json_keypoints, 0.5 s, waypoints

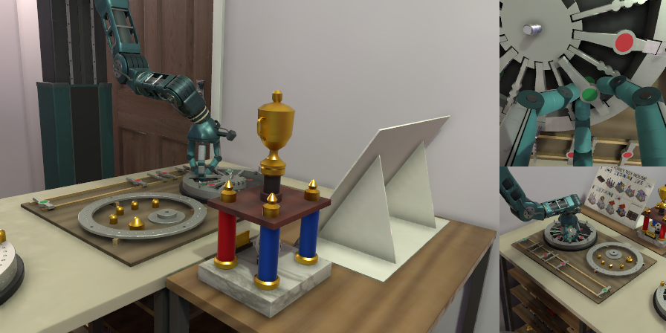R 518 -7 56, 1 -2 -100, -40 -92 1, 18, tips 0 -12 152, 23 13 154, -11 6 153. Base. Camera 1260 -828 353, -56 79 -24, 81 59 5
{"arm": {"points": [516.4, -5.2, 175.6, 525.2, 9.8, 55.4, 510.3, -24.7, 55.9], "thumb": [0.0, -11.9, 152.4], "index": [23.4, 13.5, 154.1], "middle": [-10.7, 6.2, 152.9]}, "base": [0.0, 0.0, 0.000]}

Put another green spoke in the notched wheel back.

{"arm": {"points": [516.6, -5.2, 168.5, 522.4, 3.0, 48.4, 513.4, -17.8, 48.7], "thumb": [0.0, -7.9, 150.7], "index": [16.7, 9.3, 151.8], "middle": [-5.1, 3.4, 150.3]}}
